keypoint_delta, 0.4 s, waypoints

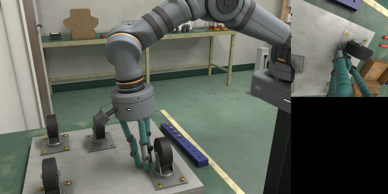R -11 389 553, 13 99 -2, 98 -13 -18, 20. Base. Camera 1215, -1 36 93, 100 2 0

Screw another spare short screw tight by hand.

R504500482501500495489500552 B500500500
